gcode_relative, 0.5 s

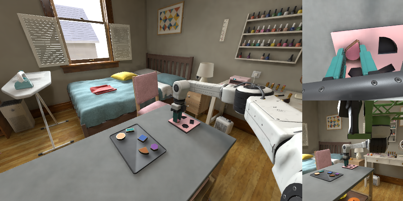R 657 -522 32, 0 0 -100, -29 -96 0, 32. Base. Camera 488 115 480, 45 -78 -44, -87 -50 0

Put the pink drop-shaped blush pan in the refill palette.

G91 G1 X-0.1 Y0.1 Z-4.4 A0.0 B0.0 C0.0 S42.6
